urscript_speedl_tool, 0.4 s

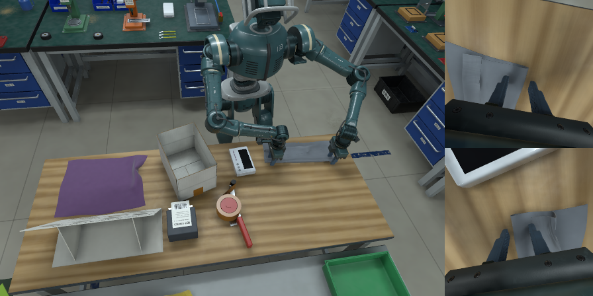R 309 1144 827, -2 100 2, -11 -2 99, 38. L 625 1145 846, 0 100 2, 9 2 -100, 38. Base. Camera 1167, 4 79 61, 100 -5 0

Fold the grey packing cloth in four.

speedl(in_tool([0.000, -0.003, 0.019, 0.00, 0.00, 0.00]), a=5) # right
rq_move(168) # right
speedl(in_tool([0.001, 0.000, 0.018, 0.00, 0.00, 0.00]), a=5) # left
rq_move(167) # left
set_base([0.000, 0.000, 0.000])
